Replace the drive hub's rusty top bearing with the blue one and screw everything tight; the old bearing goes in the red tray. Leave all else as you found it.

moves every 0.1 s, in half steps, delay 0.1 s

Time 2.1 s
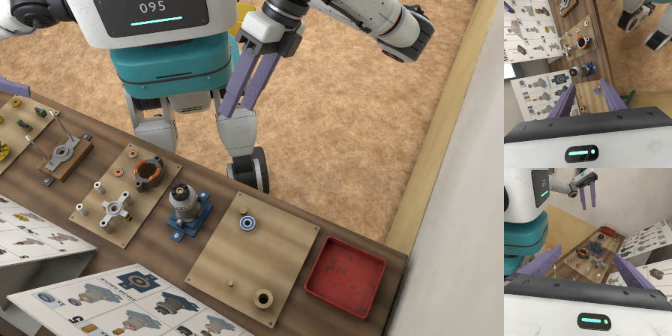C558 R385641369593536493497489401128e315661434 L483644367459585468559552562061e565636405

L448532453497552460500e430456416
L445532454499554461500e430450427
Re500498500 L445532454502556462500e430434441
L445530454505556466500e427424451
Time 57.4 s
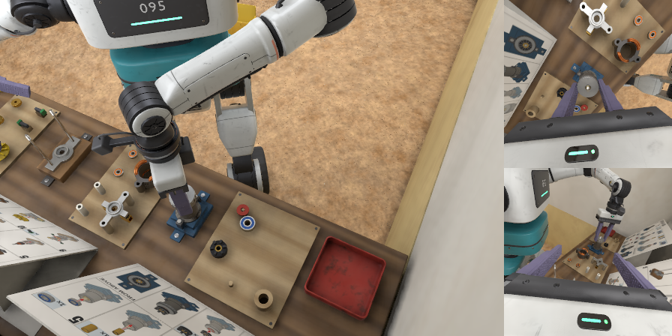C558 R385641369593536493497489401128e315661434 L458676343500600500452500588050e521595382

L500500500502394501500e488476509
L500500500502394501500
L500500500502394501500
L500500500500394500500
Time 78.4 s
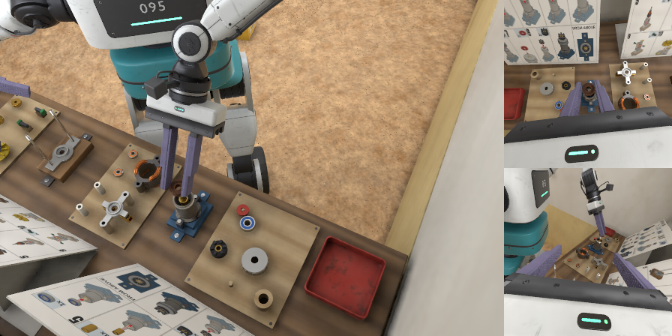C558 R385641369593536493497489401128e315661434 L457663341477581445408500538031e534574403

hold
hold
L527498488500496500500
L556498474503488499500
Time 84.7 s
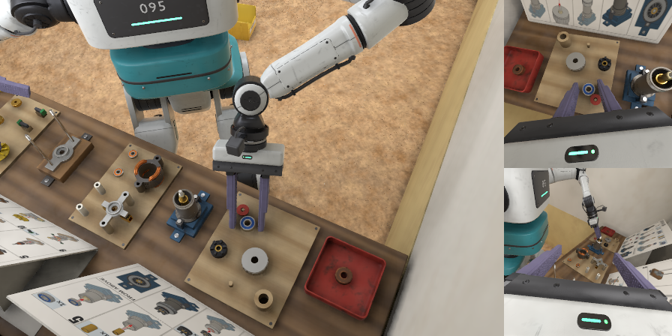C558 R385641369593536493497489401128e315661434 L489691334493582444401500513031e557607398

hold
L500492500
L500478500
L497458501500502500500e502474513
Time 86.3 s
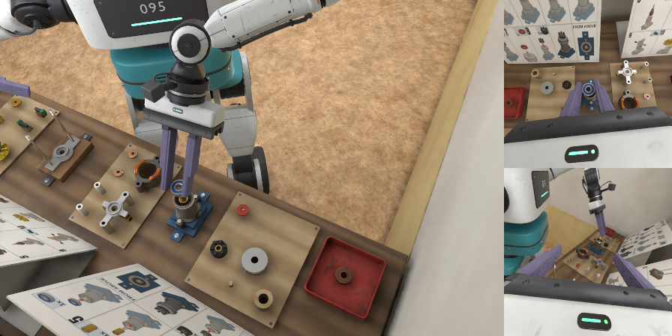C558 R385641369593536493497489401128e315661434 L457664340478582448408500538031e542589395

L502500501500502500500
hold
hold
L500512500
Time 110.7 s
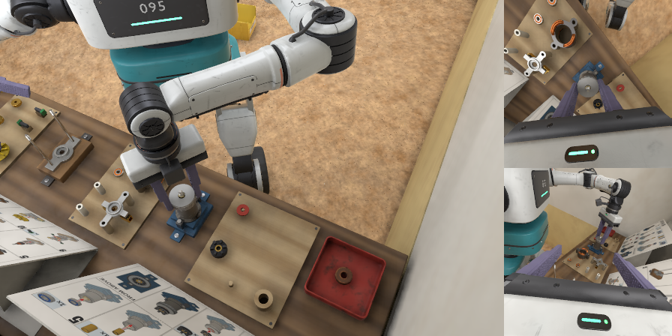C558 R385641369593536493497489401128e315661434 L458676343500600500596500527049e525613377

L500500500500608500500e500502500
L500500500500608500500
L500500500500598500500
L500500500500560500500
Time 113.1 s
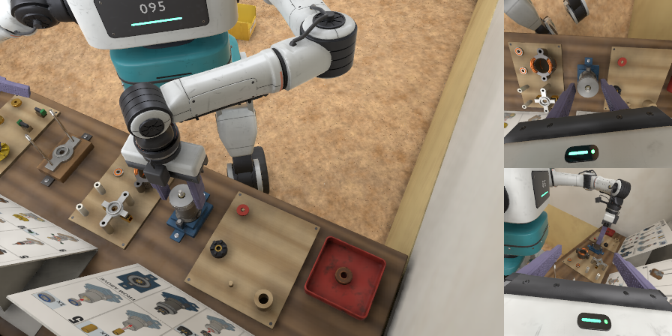C558 R385641369593536493497489401128e315661434 L458677343500600500600500490063e525613377

L500500500500400500500
L500500500500400500500e501486503
L500500500500400500500
L500500500500400500500
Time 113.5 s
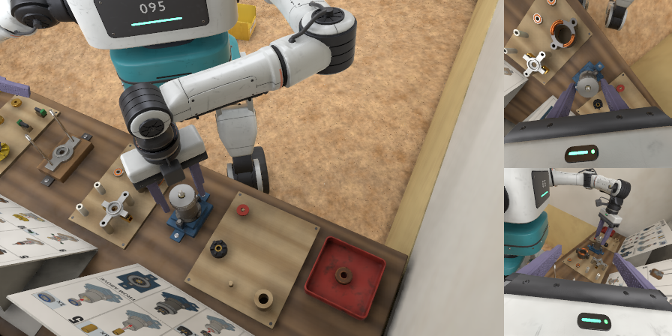C558 R385641369593536493497489401128e315661434 L459677343501600500579500562063e525611378

L500500500500400500500
L500500500500400500500
L500500500500400500500
L500500500500400500500e500484504
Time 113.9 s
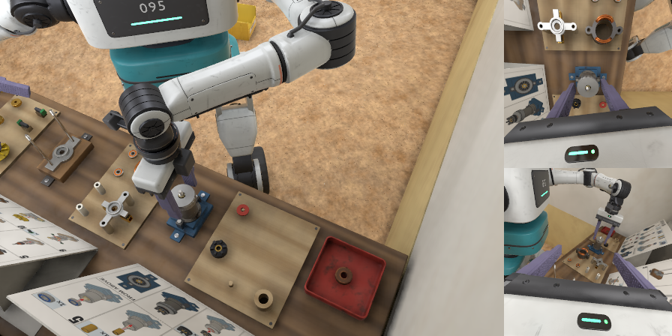C558 R385641369593536493497489401128e315661434 L458677343501600500513500599063e524609378

L500500500500400500500
L500498500500400500500
L500500500500400500500
L500500500500400500500
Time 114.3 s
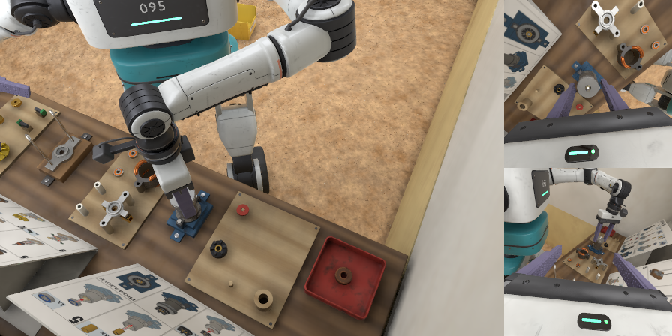C558 R385641369593536493497489401128e315661434 L459677343500600500441500581063e524606379

L500500500500400500500
L500500500500400500500e493476505
L500500500500400500500
L500500500498398499500
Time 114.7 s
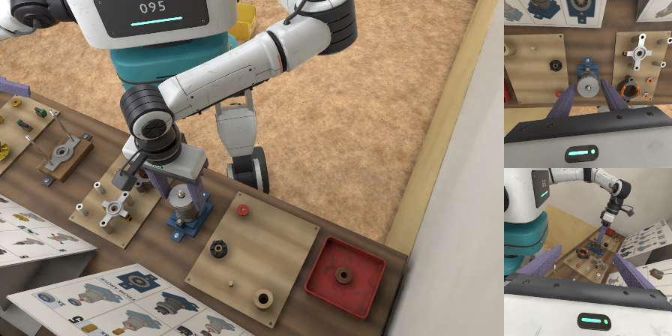C558 R385641369593536493497489401128e315661434 L459677343500600500401500517063e523601380

L500500500500398500500
L500500500500400500500
L500500500501400498500
L500500500500424500500
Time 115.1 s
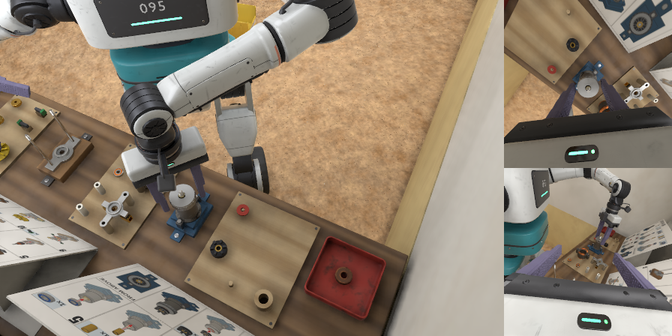C558 R385641369593536493497489401128e315661434 L459677343500600500418500443063e522598381

L500498500500464500500
hold
hold
L500502500500500500460
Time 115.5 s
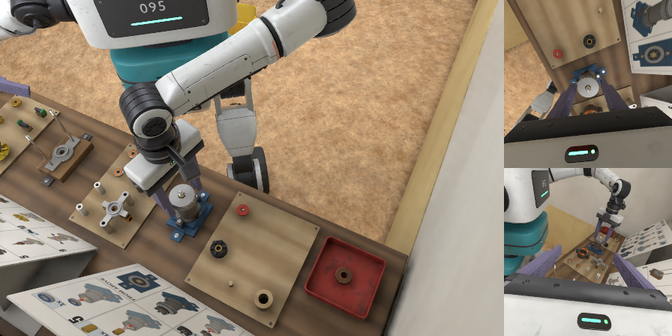C558 R385641369593536493497489401128e315661434 L458676343500600500435500424063e522597381

L500502500500500500460
L500500500500502500460
hold
L500500500500500500490
L500500500500500500490
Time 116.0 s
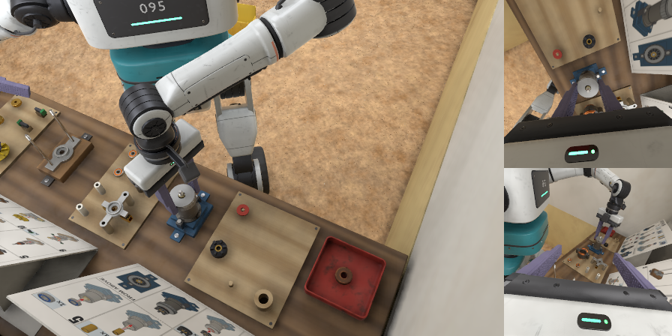C558 R385641369593536493497489401128e315661434 L458677343500600500435500424049e522597381

L500500500500508500490
L500500500500544500500
L500500500500584500500
L500500500500604500500
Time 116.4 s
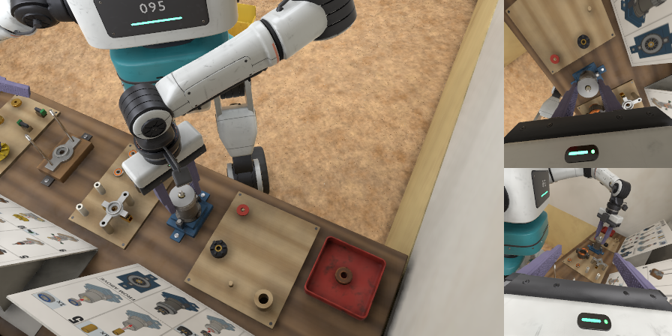C558 R385641369593536493497489401128e315661434 L458677343500600500414500450049e522599380

L500500500500606500500
L500500500500606500500
L500500500500606500500
L500500500500606500500
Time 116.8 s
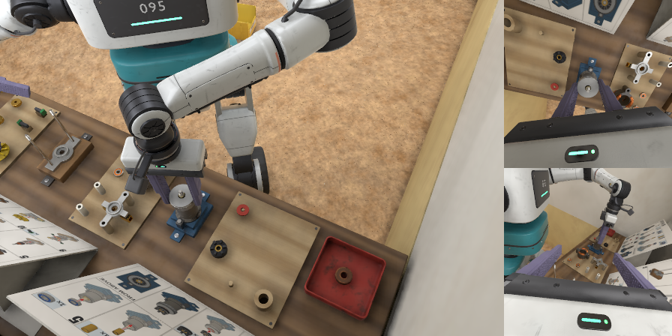C558 R385641369593536493497489401128e315661434 L458677343500600500404500528049e524603379

L500500500500606500500e504512497
L500500500502608501500
L500500500502608501500
L500500500500606500500
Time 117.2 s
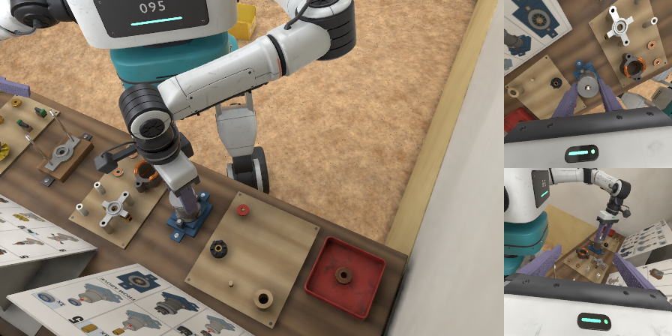C558 R385641369593536493497489401128e315661434 L458677343500600500455500590049e524607378

L500500500502606501500
L500500500502606501500
L500500500502606501500e503508499
L500500500502606501500
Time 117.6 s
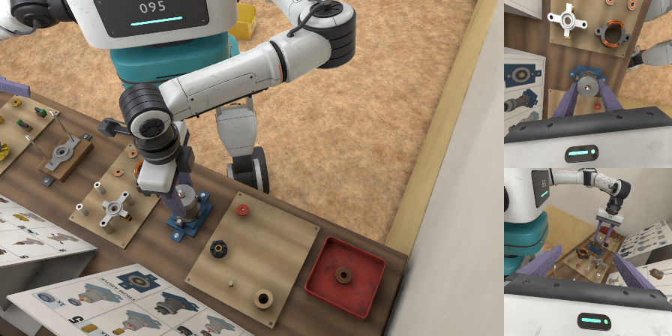C558 R385641369593536493497489401128e315661434 L458677343500600500534500594049e525610378

L500500500500606500500
L500500500500606500500
L500500500500608500500
L500500500500608500500
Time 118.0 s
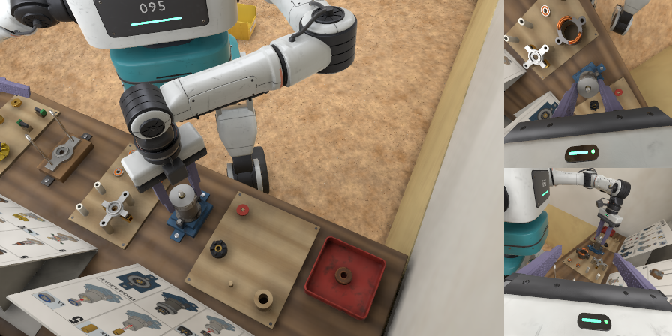C558 R385641369593536493497489401128e315661434 L458677343500600500592500539049e525612377

L500500500500604500500
L500500500500590500500
L500500500500574500500
L500500500500560500500
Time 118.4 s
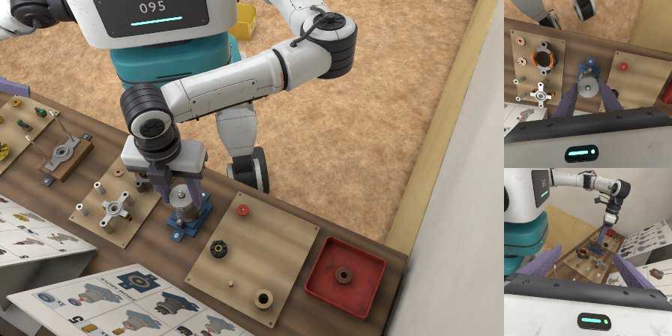C558 R385641369593536493497489401128e315661434 L458677343500600500596500472049e525614377

L500500500500550500500
L500500500500540500500
L500500500500530500500
L500500500500520500500
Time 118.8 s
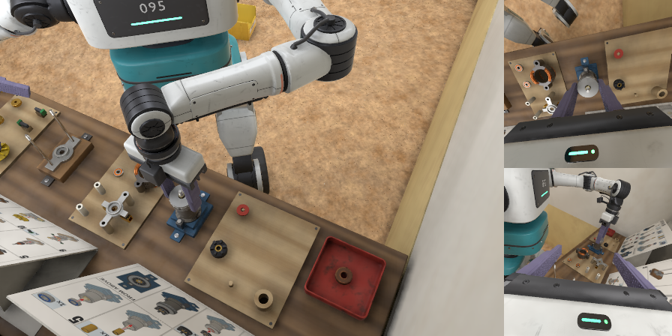C558 R385641369593536493497489401128e315661434 L458677343500600500584500446050e525615377

hold
hold
L502500501500504500514
L502500501500504500513
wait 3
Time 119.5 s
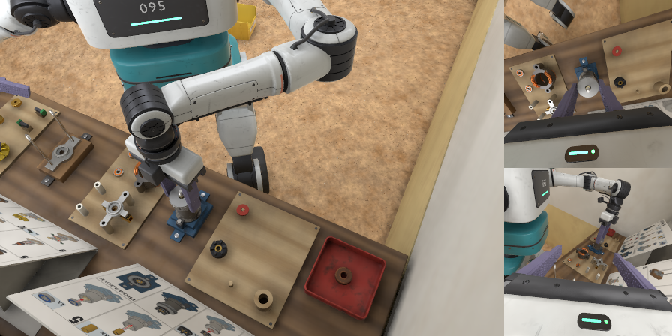C558 R385641369593536493497489401128e315661434 L458677343500600500582500443058e525615377

hold
L498496499
L498480499
L500462500500496500500e498476504
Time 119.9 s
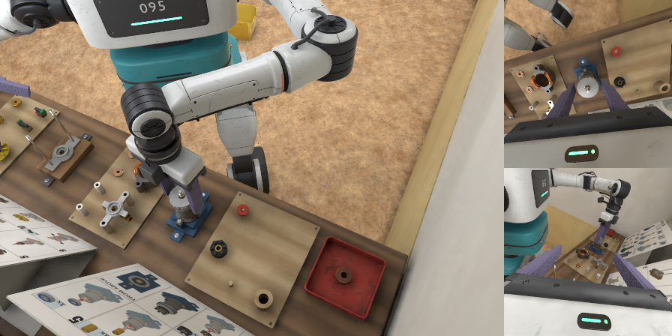C558 R385641369593536493497489401128e315661434 L458676343500600500582500442063e525615377

L501446498497480501500e499464506
L503440499495460502500e506464510
L510450499491434504500e517466514
L518468496487414507500
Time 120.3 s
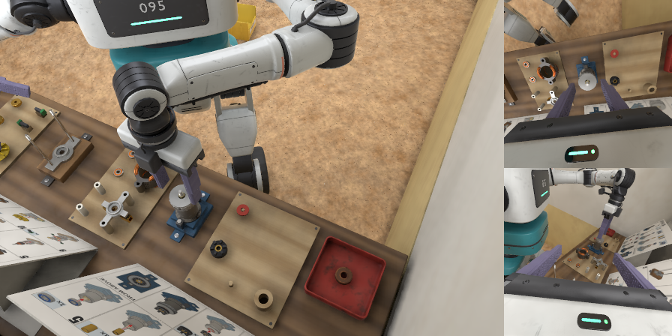C558 R385641369593536493497489401128e315661434 L459664342499600496593499462063e527607379

L527490497485408510500
L532506499486406513500
L534516500489406517500
L532520499489406519500
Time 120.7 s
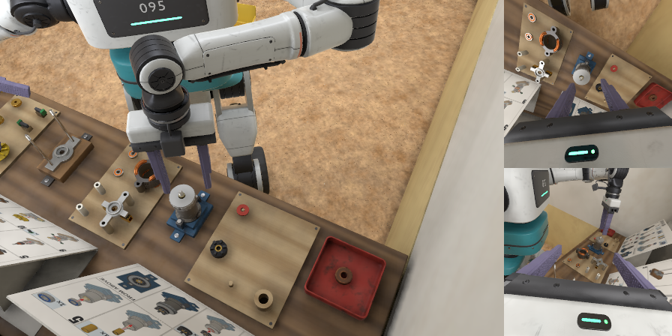C558 R385641369593536493497489401128e315661434 L465663342498599484595507531063e536605384

L529524498488408521500
L526526498489408524500
L528526499490408526500e539510521
L528526499490410531500e537506525
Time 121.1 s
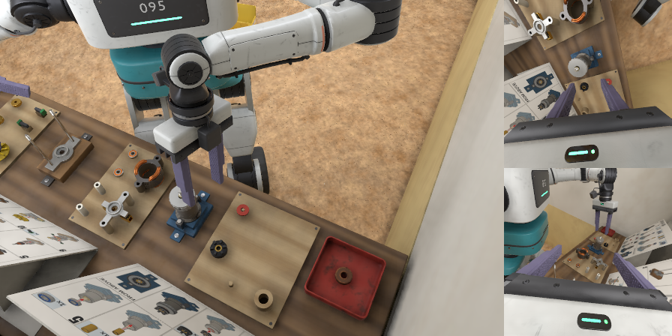C558 R385641369593536493497489401128e315661434 L472669342496596473549525583063e545607388

L526526498491410534500e538516523
L524526497491410534500e535522519
L523526499491412536500
L525528500491414541500
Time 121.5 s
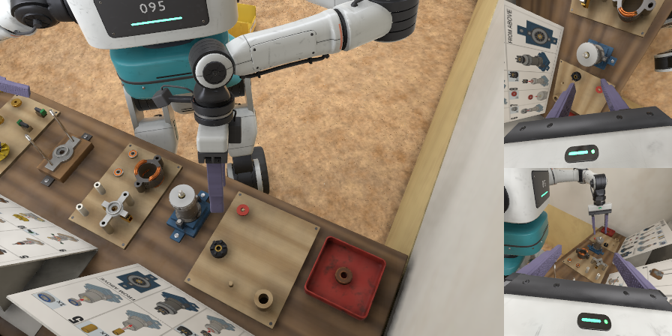C558 R385641369593536493497489401128e315661434 L477674341494592462479536591063e553611393

L524528497492414544500
L523528499491416545500
L523526499493418546500
L522526498493424546500e528538524
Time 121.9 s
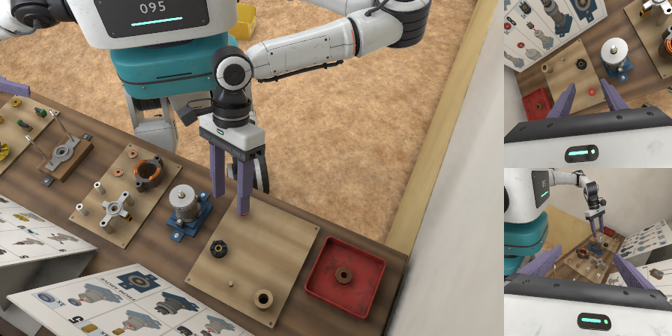C558 R385641369593536493497489401128e315661434 L483680341492587451419523554063e560621398

L517520498495440538500e521530520
L512514500496458528500e513524514
L506508501499478513500e506514506
Le501502503
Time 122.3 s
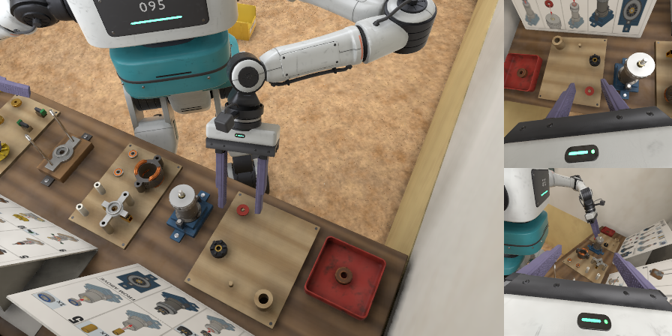C558 R385641369593536493497489401128e315661434 L486684341491583445401500517063e563626401

L500500500500500500500
hold
hold
hold
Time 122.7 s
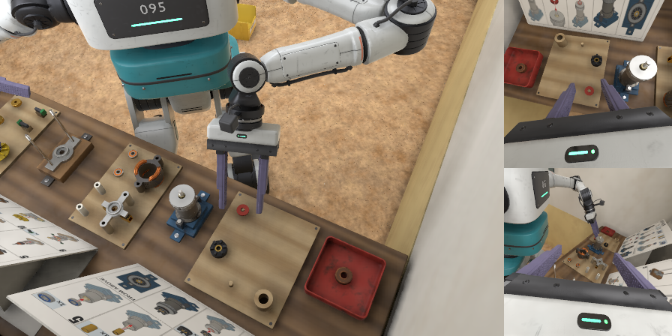C558 R385641369593536493497489401128e315661433 L486684341491583445401500516063e564626401

L500516500500500500477
L500532500
L500532500
L500524500
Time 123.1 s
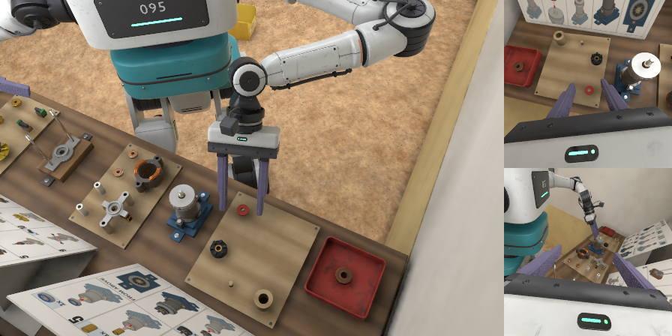C558 R385641369593536493497489401128e315661433 L486689341491583445401500516063e563628401

L500512500
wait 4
L500500500500500500481
hold
hold
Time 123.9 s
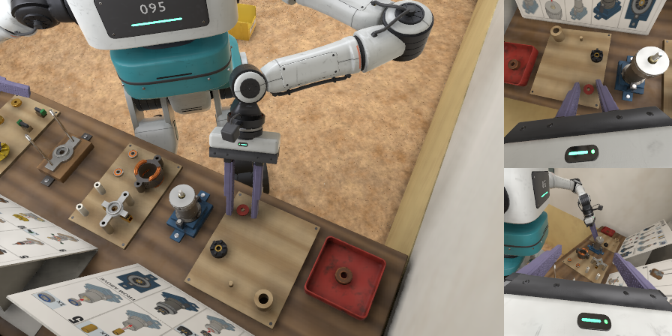C558 R385641369593536493497489401128e315661433 L486691341491583445401500516040e563629401

hold
hold
hold
L500492500
L500478500
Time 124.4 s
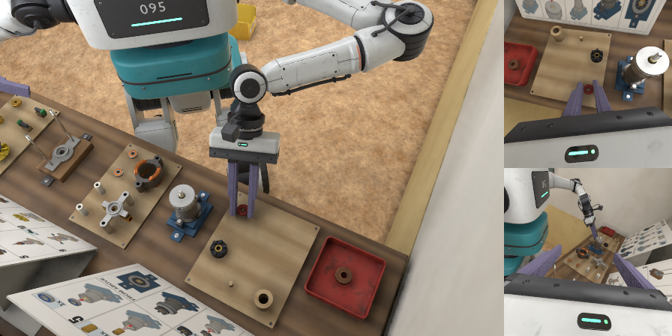C558 R385641369593536493497489401128e315661433 L486691341491583445401500516025e563629401

L493458501500502500500
L479438500500508500500e495464493
Re502498501 L464428499501514498500e484454484
L449430497501516498500e472454473
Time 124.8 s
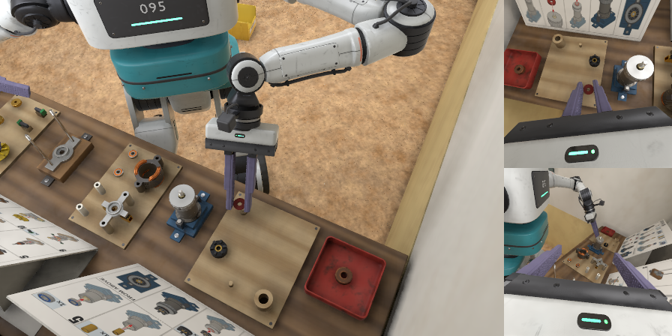C558 R385641369593536493497489401128e315661434 L483680341489583445402500520025e562622399

L435434498500516500500e464464466
L428436499500516500500
L424448497500514500500
L420462497499514502500
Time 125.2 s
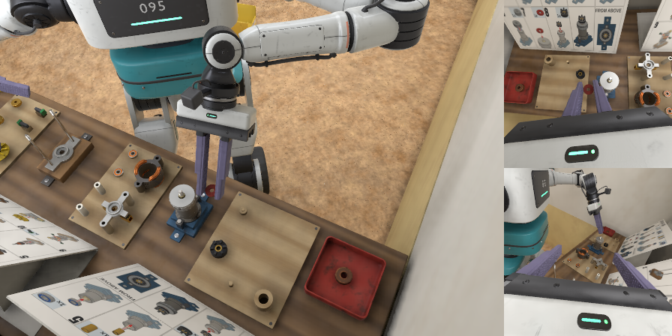C558 R385641369593536493497489401128e315661434 L469666341483583447405501532025e552614391

L435486498499512502500
L469514499499508502500
L491524500
hold
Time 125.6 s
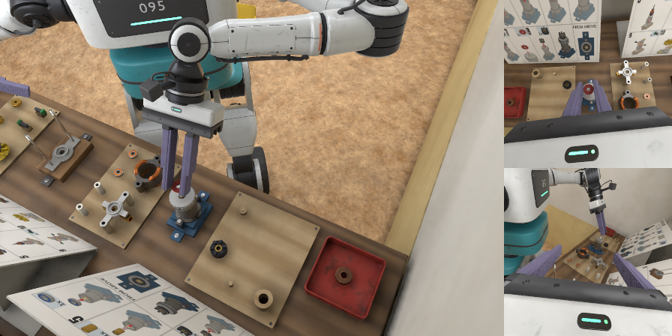C558 R385641369593536493497489401128e315661434 L458665340479583448408500538025e546615387

hold
L500500500
hold
L500506500
L500514500
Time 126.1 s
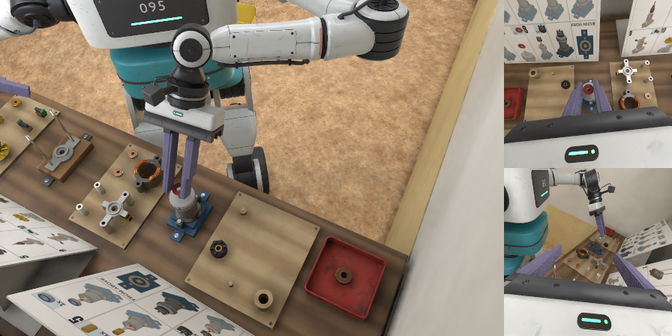C558 R385641369593536493497489401128e315661434 L457666340478583448408500538025e546615387

L500518500
L500518500
L500516500
L500514500
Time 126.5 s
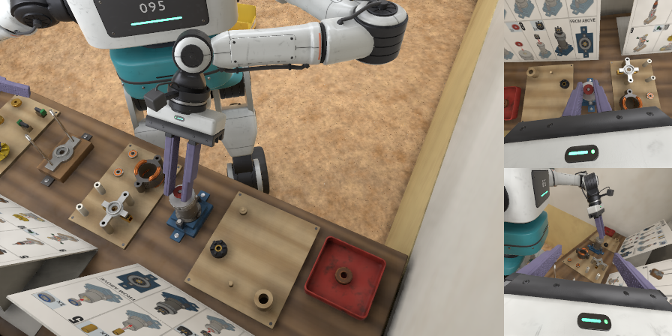C558 R385641369593536493497489401128e315661434 L457669340478583448408500538025e546617386

L500508500
hold
hold
L500500500500500500520
hold
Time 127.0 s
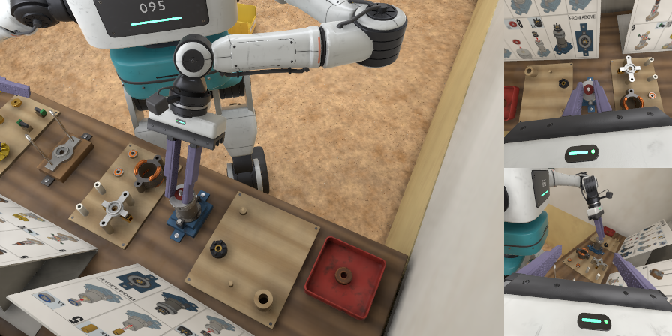C558 R385641369593536493497489401128e315661434 L457671340478583448408500539025e546618386

hold
hold
hold
hold
L500490500e499486502
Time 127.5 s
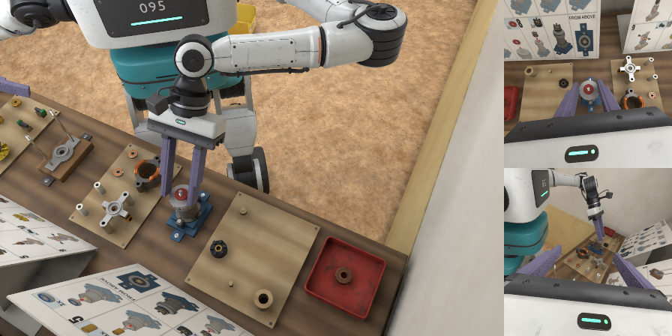C558 R385641369593536493497489401128e315661434 L457671340478583448408500539045e546618386

L500472500
L506462494507488504500
L516466484522470510500
L525488475533454514500
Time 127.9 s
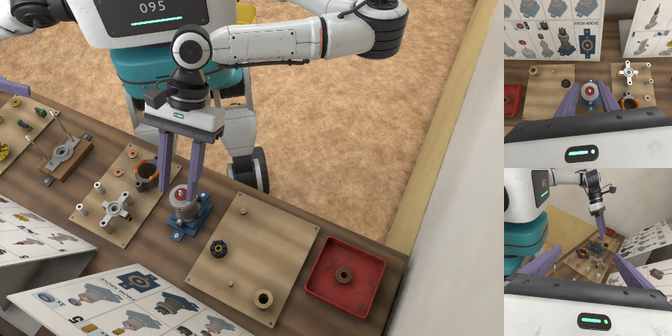C558 R385641369593536493497489401128e315661434 L459664339481586452404494528045e545614386

L529516468537446516500
L533538465538442514500
L532546467535440510500
L531546469534438505500
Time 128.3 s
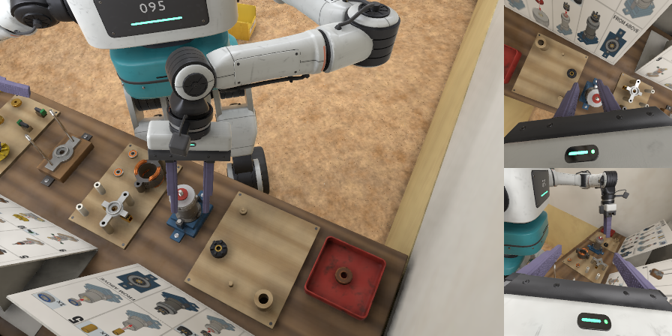C558 R385641369593536493497489401128e315661434 L466670331488595472403482481045e541617383

L530546471533438502500
L529546472530438500500
L529548472527438497500
L522540476523446495500
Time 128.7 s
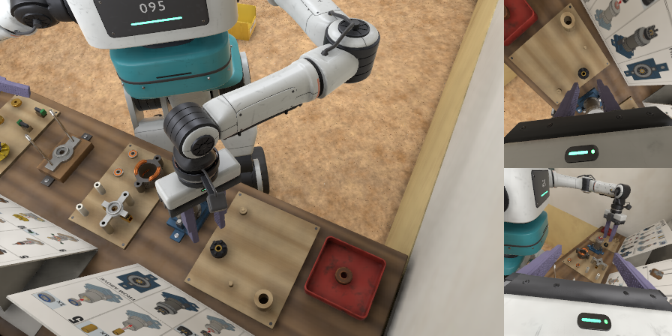C558 R385641369593536493497489401128e315661434 L472681325496600492424492435045e532621379

L516528484517462494500
L509516491507478495500
L505506496
L503502499500498500500
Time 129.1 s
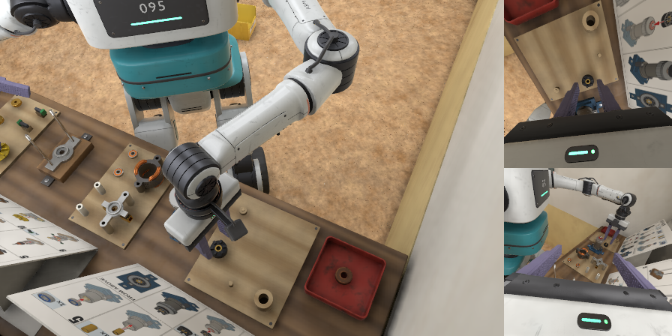C558 R385641369593536493497489401128e315661434 L475685323500600500438500421045e527622377

hold
hold
L500516500
L500532500
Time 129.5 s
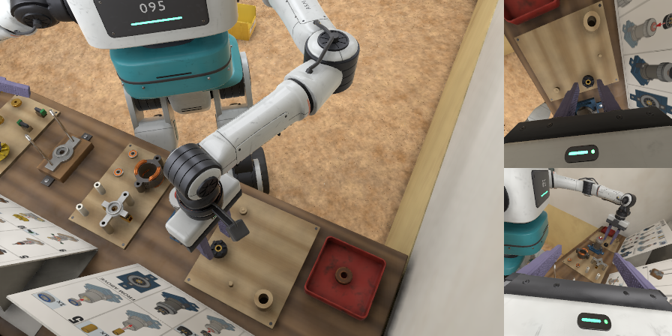C558 R385641369593536493497489401128e315661434 L475686323500600500439500421045e527623377

L500534500
L500526500
L500518500
L500516500
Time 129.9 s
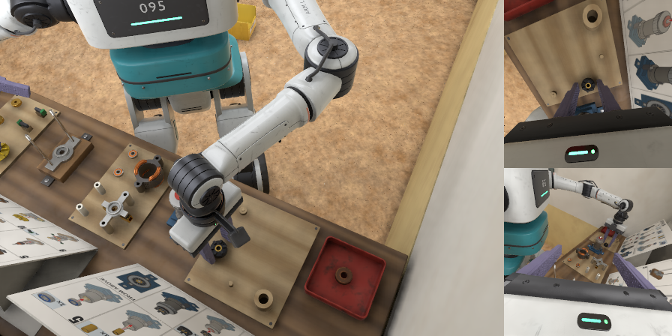C558 R385641369593536493497489401128e315661434 L475692323500600500439500421045e527626377

L500510500
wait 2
L500500500500500500460
L500500500500500500460
L500500500500500500460
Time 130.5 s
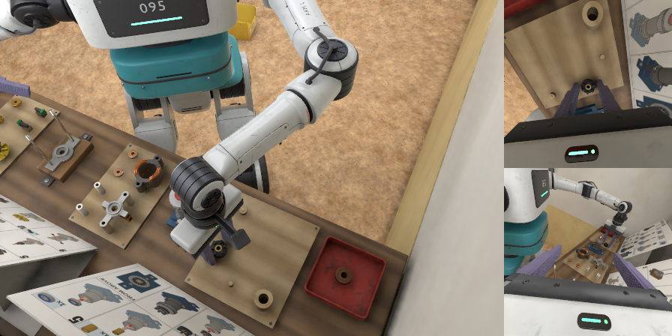C558 R385641369593536493497489401128e315661434 L475694323500600500439500421045e527627377

hold
L500500500500500500468
hold
L500496500
L500480500500498500500
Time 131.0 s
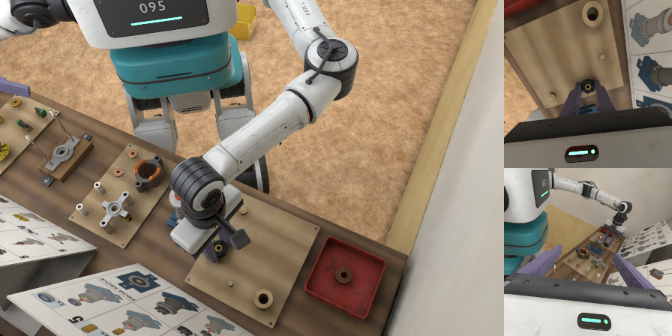C558 R385641369593536493497489401128e315661434 L475694323500600500439500421032e527627377

L500458500500494500500
L494432506500478500500
L487412516500462500500
L473408533501454498500
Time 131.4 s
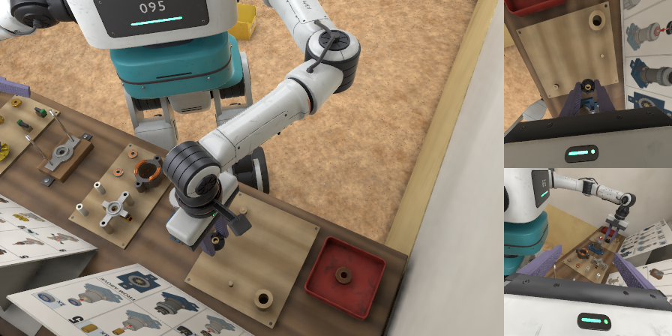C558 R385641369593536493497489401128e315661434 L473680324500600500452499412032e527620377

L460416549501454498500
L449438563501454498500
L444460569502454501500e489468503
L453486556502464501500
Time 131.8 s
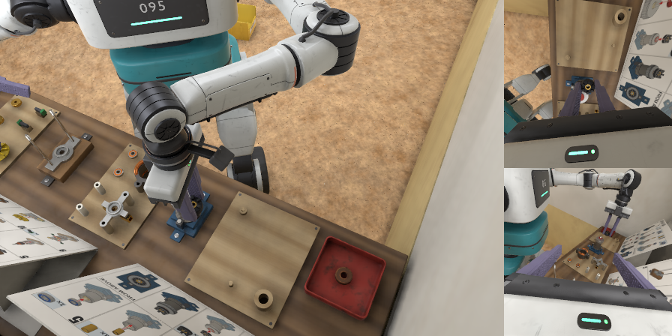C558 R385641369593536493497489401128e315661434 L463665337500600499486499401032e525611378

L467504539502474501500
L484508521502486501500
hold
hold
